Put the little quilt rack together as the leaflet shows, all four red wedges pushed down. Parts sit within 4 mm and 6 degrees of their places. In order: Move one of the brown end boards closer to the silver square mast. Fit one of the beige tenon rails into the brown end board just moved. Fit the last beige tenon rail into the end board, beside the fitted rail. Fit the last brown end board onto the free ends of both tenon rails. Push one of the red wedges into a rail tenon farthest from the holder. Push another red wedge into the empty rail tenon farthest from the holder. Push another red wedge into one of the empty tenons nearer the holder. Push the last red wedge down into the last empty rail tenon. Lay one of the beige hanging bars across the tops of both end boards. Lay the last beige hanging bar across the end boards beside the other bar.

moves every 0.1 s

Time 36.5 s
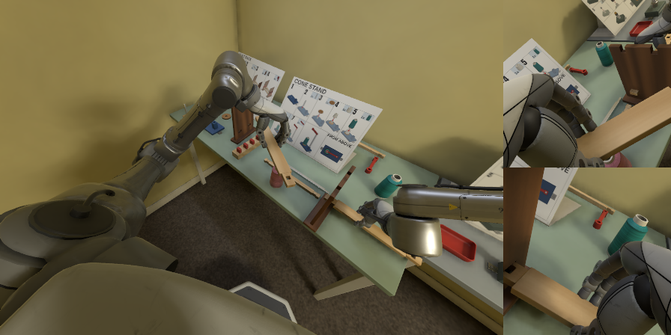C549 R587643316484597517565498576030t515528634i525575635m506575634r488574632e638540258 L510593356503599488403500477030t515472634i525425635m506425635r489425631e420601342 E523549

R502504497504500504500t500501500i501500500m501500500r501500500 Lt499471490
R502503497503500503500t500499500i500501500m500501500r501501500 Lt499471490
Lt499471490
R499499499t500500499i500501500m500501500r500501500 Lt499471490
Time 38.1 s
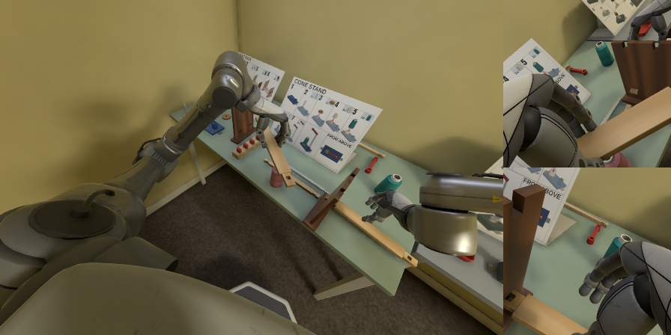C549 R588627316481596520565497576045t514520634i525581635m506581635r489582632e640530250 L510593356503599488403500477030t515472634i525425635m507425635r489425631e421601342 E523549

R500450500e498465479 Lt499471490
R500449499e497467476 Lt499471490
R500449499e496469475 Lt499471490
R499450499e496473475 Lt499471490
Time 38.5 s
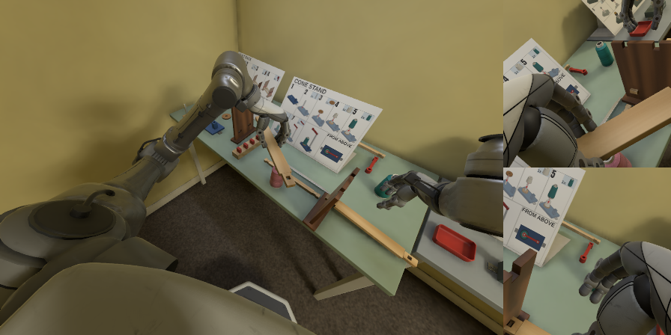C549 R588605316480596520565497576045t514520634i525581635m506581635r489582632e639515240 L511593356503599488403500477030t515472634i525425635m507425635r489425631e421601342 E523549

R499449500e496476475 Lt499471490
R500449500e496479475 Lt499471490
R500451500e496483476 Lt499471490
R500454499e496486479 Lt499471490
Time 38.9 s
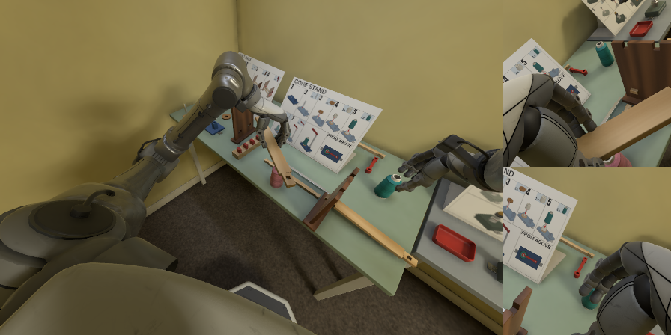C549 R588587316480596520565497576045t514520634i525581635m506581635r489582632e637506229 L511593356503599488403500477030t515472634i525425635m507425635r489425631e421601342 E523549

R500460499 Lt499471490
R499469500 Lt499471490
R499481500 Lt499471490
R499491500 Lt499471490
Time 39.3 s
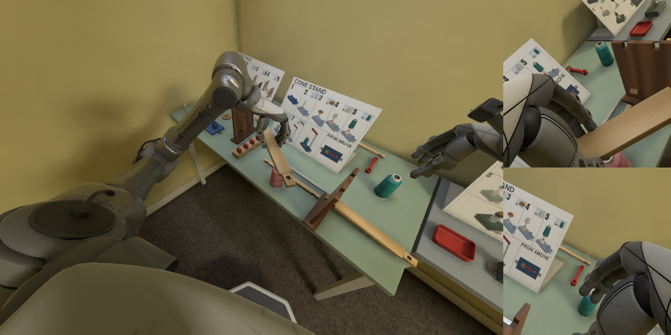C549 R588574316480596520565498576045t514520634i525581635m506581635r489582632e636503223 L511593356503599488403500477030t515472634i525425635m507425635r489425631e421601342 E523549

Lt499471490
Lt499471490r499504499
Lt499471490
Lt499471490
Lt499471490
Lt499471490
Lt499471490
Lt499471490
Lt499471490m500508498
Lt499471490
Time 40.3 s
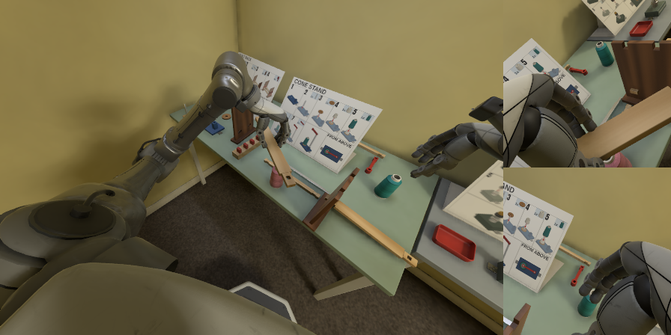C549 R588573316480596520565498576045t514520634i525581635m506581635r489582632e636503223 L511593356503599488403500477030t515472634i525425635m507425635r488425631e421601342 E523549

Lt499471490 B501501501
Lt499471490 B505506506
Lt499471490 B512515517
Lt498471490 B521526529
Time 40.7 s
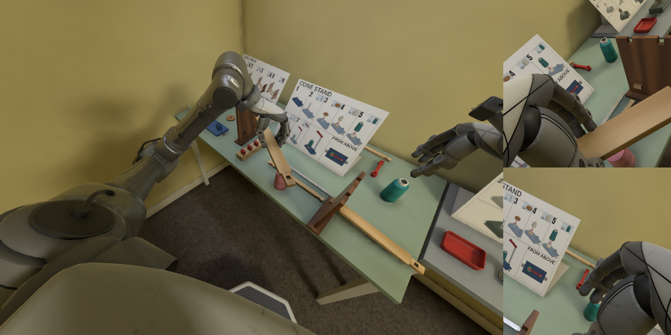C548 R587573317480596520565497576045t514520634i525581635m506581635r489582632e636503222 L510593357502599489403499477030t515472634i525425635m507425635r488425631e421601343 E523549

R495500504 Lt498471490 B529537539
Lt498471490 B534544547
Lt498472490r501504499 B537549552
Lt498472490 B538550553
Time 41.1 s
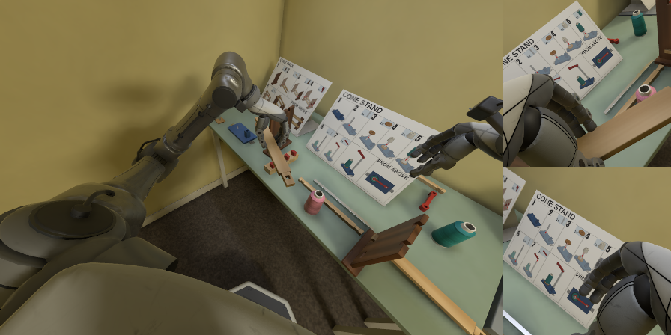C549 R587574316480596519565498576045t514520634i525581635m506581635r489582632e636503223 L510594356503599488403500476030t515472634i525425635m507425635r489425631e420601341 E523549

Lt498472490 B537548551
Lt498471490 B533543546
Lt498471490 B527536539
Lt498471490 B520526529
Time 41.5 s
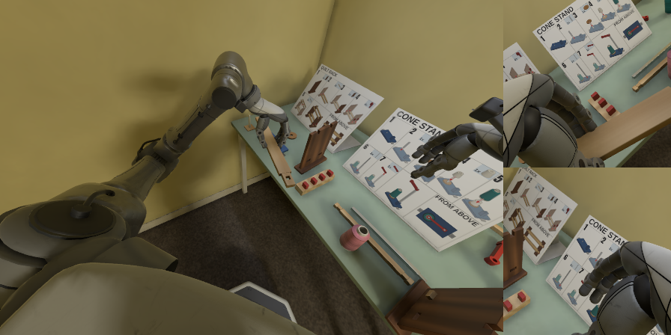C549 R588573315481596519565498576045t514520634i525581635m506581635r489582632e638503218 L511594355503599488403500477030t515472634i525425635m507425635r489425631e423601340 E523549

Lt498471490 B512514517
Lt498471490
Lt498471490
Lt498472490
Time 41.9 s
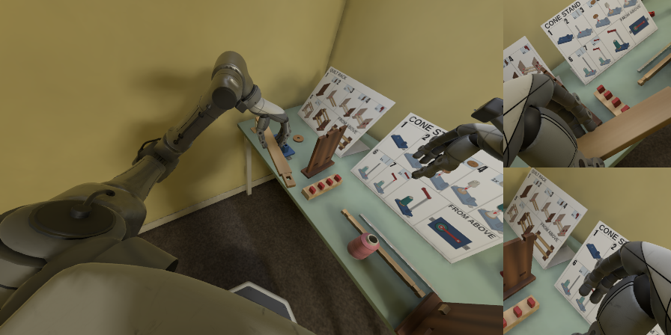C549 R588573316480596520565498576045t514520634i525581635m506581635r489582632e636503222 L511593356503599488403500477030t515472634i525425635m507425635r489425631e420601342 E523549

Lt498472490
Lt498471490
Lt498471490m500508497
Lt498471490
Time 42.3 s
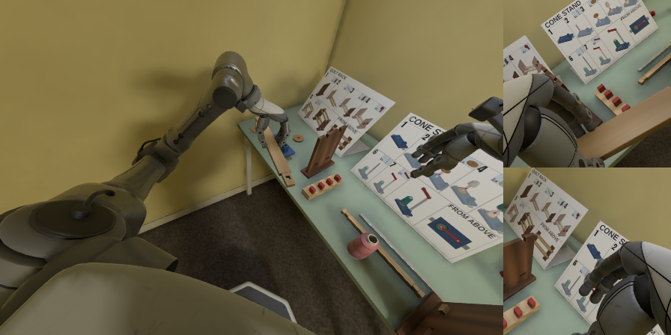C549 R588573316480596520565498576045t514520634i525581635m506581635r489582632e636503222 L511593356503599488403500477030t515472634i525425635m507425635r489425631e421601342 E523549

Lt498471490
Lt498471490
Lt498471490
R499500501500501500500t500501500i500499500m500499500r499498500 Lt498471490
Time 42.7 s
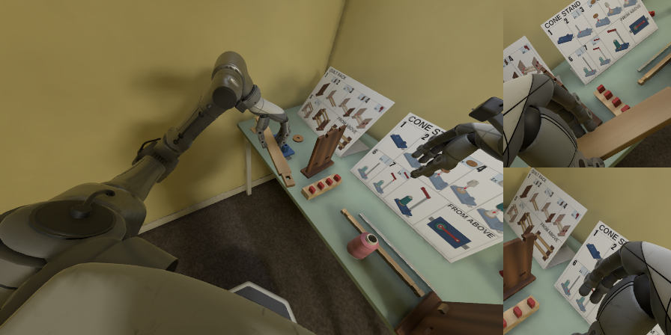C549 R588573316480596520565498576045t514520634i525581635m506581635r489582632e636503223 L511593356503599488403500477030t515472634i525425635m507425635r489425631e420601342 E523549

R497504510501509504500t501505500i500495500m500495500r499494500 Lt498471490
R494508520502518508500 Lt498471490
R492510525503524512500t501505500i500495500m500495500r500495500 Lt499471490
R491511524504528513500t500500499i500499500m501500500 Lt499471490
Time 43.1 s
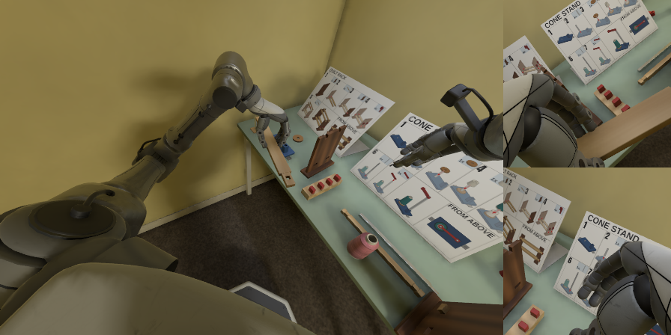C549 R585577325474592529583506556034t514526634i525576635m506576635r488575632e634502234 L511593356503599488403500477030t515472634i525425635m507425635r489425631e421601342 E523549

R492511521506529514500t500507498i500496499m500498499e489500541 Lt499471490
R492510519507529514500t500499500i500499500m500499500e489501537 Lt499471490
R493508517508529514500m499500500 Lt499471490
R493508515508529514500t500506499i500496499m500498499 Lt499471490
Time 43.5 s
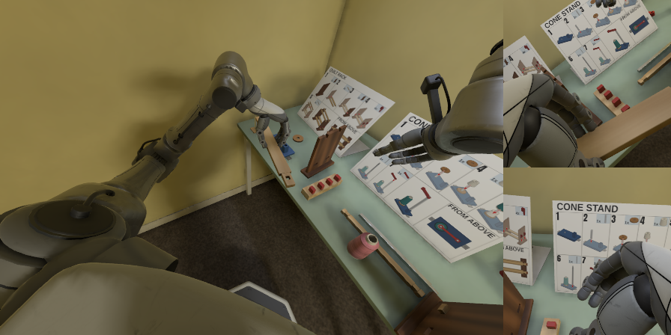C549 R582581334472583549596521518033t515526634i525575635m506575635r488575632e630503249 L511593356503599488403500477030t515472634i525425635m507425635r489425631e421601342 E523549

R494508515508528515500t501517496i499490498m500495499 Lt499471490
R494507514509528515500t501519495i499489497m500494498 Lt499471490
R494506512509528515500t499494502i500504501m500500501 Lt499471490
R494506511509528515500e492509523 Lt499471490
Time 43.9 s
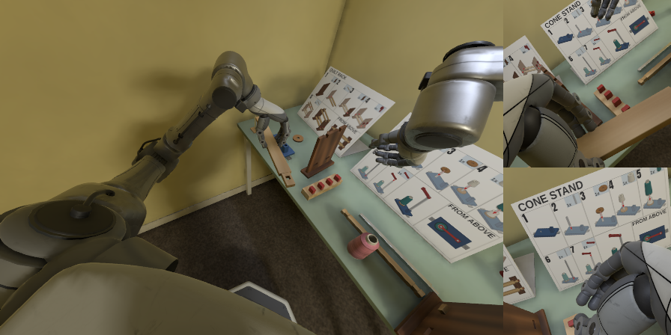C549 R580584341480570568589542483018t516536632i524569634m506572634r488575632e627507260 L511593356503599488403500477030t515472634i525425635m507425635r489425631e421601342 E523549

R494506512509528516500e492509522 Lt499471490
R494505512509527516500e491510521 Lt499471490
R494505512509527516500m500501500 Lt499471490
R495504512508528516500 Lt499471490
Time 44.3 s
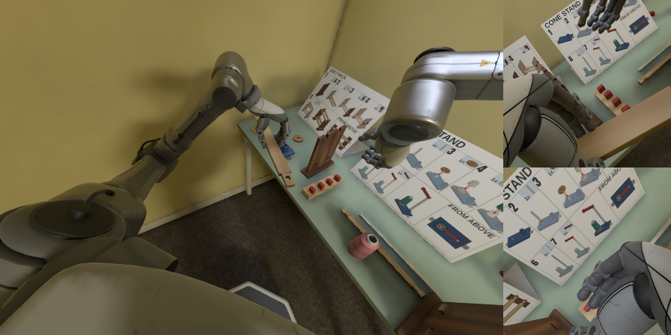C549 R579586346493559581569561461029t515528634i525574635m506573635r488575632e624511268 L511593356503599488403500477030t515472634i525425635m507425635r489425631e421601342 E523549

R495504513508528516500 Lt499471490
R495504513508527516500 Lt499471490
R495503513508527516500 Lt499471490
R495502512507527517500 Lt499471490
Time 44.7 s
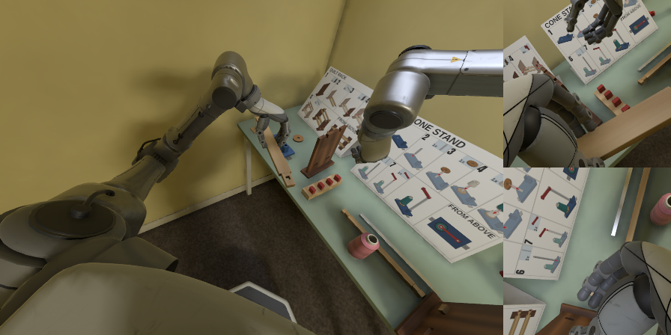C549 R577587353518550585528580447030t515528634i525574635m506574635r488575632e621516275 L511593356503599488403500477030t515472634i525425635m507425635r489425631e421601342 E523549

R494502513507527517500 Lt499471490
R495502514507527517500e494511512 Lt499471490
R495502514506527517500 Lt499471490
R496502514505527517500 Lt499471490
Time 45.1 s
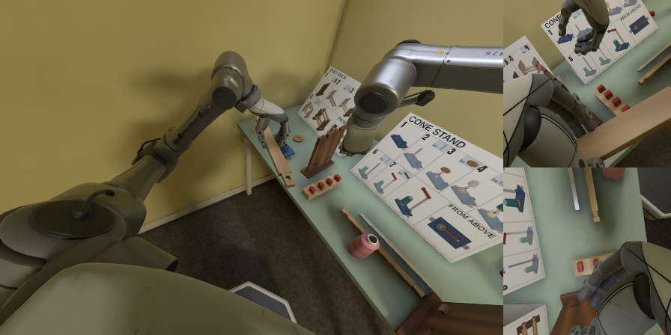C549 R576588358536549579491586450030t515528634i525574635m506574635r488575632e618521280 L511593356503599488403500477030t515472634i525425635m507425635r489425631e421601342 E523549

R496501514505527517500 Lt499471490
R496500514505527517500 Lt499471490
R496501514504527518500 Lt499471490
R497501514503527518500 Lt499471490
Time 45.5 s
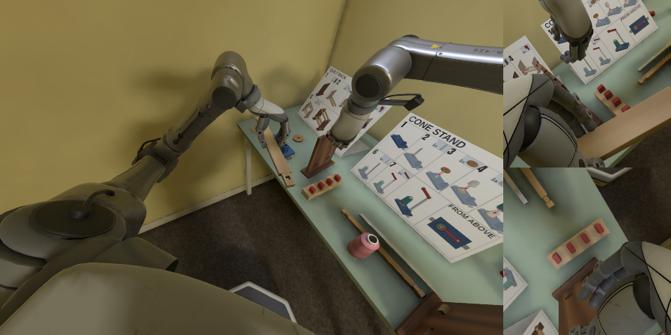C549 R575589364552557564452581468030t515528634i525574635m506574635r488575632e616526284 L510593356503599488403500477030t515472634i525425635m507425635r489425631e421601342 E523549

R498501515502527518500 Lt499471490
R498500516502526518500 Lt499471490
R498500515502526518500 Lt499471490
R498501514501526519500 Lt499471490
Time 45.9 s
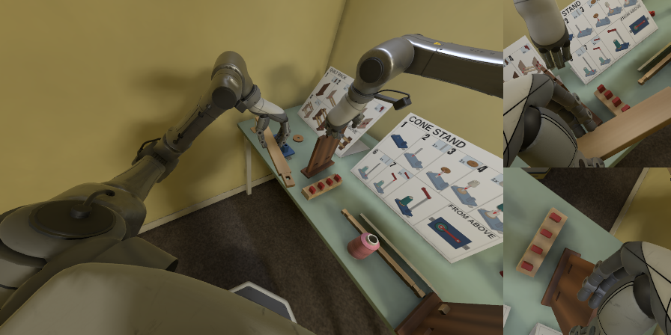C549 R574591371557572540422562498030t515528634i525574635m506574635r488575632e615531287 L510593356503599488403500477030t515472634i525425635m507425635r489425631e421601342 E523549

R498501514500526519500 Lt499471490
R500501514499525518500 Lt499471490
R500500509499516512500 Lt499471490
R500500502500506505500 Lt499471490
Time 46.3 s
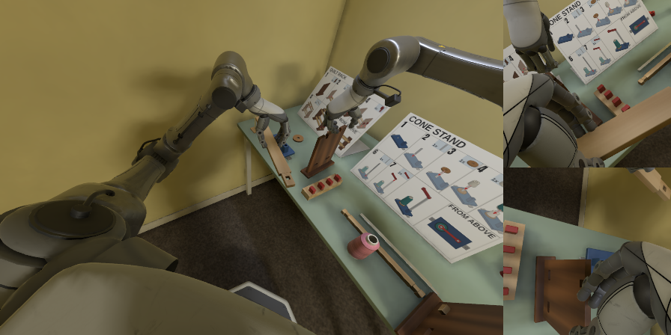C549 R573592375549584522413545521030t515528634i525574635m506574635r488575632e614536289 L510593356503599488403500477030t515472634i525425635m507425635r489425631e420601341 E523549

Lt499471490
Lt499471490
Lt499471490
Lt499471490
Lt499471490
Lt499471490
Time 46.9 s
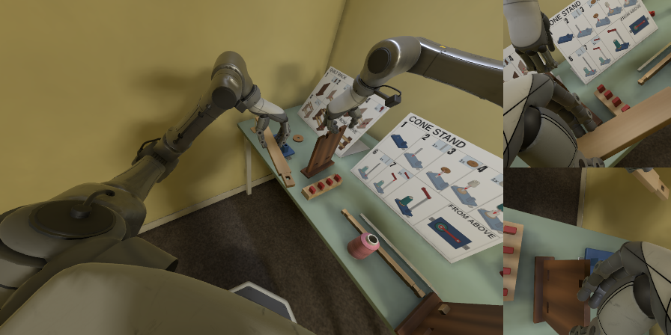C549 R573592375549584523413544522030t515528634i525574635m506574635r488575632e614536289 L510593356503599488403500477030t515472634i525425635m507425635r489425631e421601342 E523549

Lt499471490
Lt499471490
R501499499 Lt499471490
Lt499471490
R500499501500505504500 Lt499471490
R500500507498515511500 Lt499471490
